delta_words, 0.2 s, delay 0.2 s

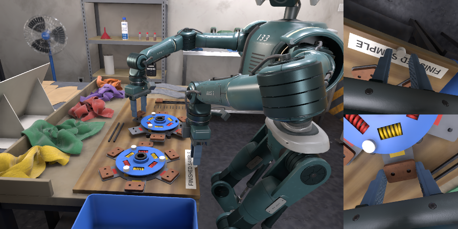R -127 391 905, 0 100 0, -54 0 -84, 48. L 81 410 608, -1 100 0, 12 0 -99, 29. Base. Camera 455, 1 40 91, 100 -2 0

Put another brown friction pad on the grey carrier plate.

R down 8 away 1 tipaway 0 close 11 L right 0 tipaway 0 B500500500
